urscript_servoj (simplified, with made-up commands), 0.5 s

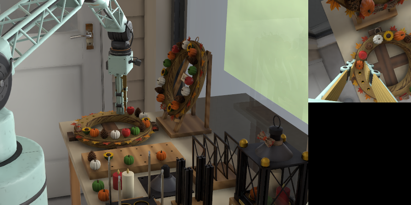R joints 33 74 52 0 54 -94, 907 -564 68, 0 0 -100, -88 48 0, 34. Torso joints 283. Base. Camera -1123 -54 858, 89 -29 -35, -31 -95 1
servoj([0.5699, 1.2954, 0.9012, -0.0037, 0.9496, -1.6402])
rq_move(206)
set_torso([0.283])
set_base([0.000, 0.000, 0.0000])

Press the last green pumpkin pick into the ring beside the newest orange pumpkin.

servoj([0.5702, 1.2998, 0.8997, -0.0031, 0.9477, -1.6408])
rq_move(184)
set_base([0.000, 0.000, 0.0001])
